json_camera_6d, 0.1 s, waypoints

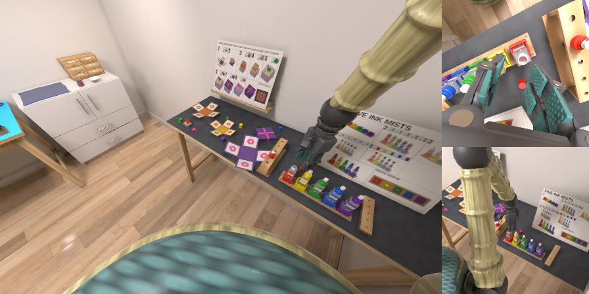R 337 53 591, 0 68 73, -17 -72 67, 41. Camera 624, 0 -69 -73
{"arm": {"position": [0.337, 0.053, 0.591], "rotation": [-0.985, 0.127, -0.119, -0.174, -0.721, 0.670], "gripper": 0.041}}

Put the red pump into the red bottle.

{"arm": {"position": [0.287, 0.017, 0.640], "rotation": [-0.834, 0.402, -0.378, -0.552, -0.610, 0.569], "gripper": 0.046}}
